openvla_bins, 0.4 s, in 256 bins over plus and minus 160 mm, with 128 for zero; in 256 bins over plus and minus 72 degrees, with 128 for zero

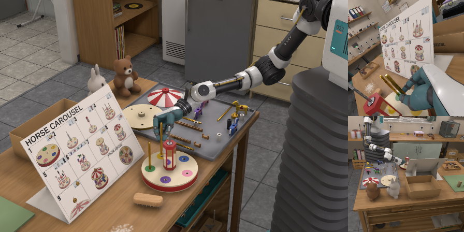R -44 76 1647, -8 84 -54, -100 -4 9, 0, tips 15 39 125, 16 56 126, 7 45 63, -10 43 56, -22 42 51. Base. Camera 1860, 0 -84 -54

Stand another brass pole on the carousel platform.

129 136 132 128 128 128 1 128 128 128 128 128 128 128 128 128 128 128 128 128 128 128 128 128 128
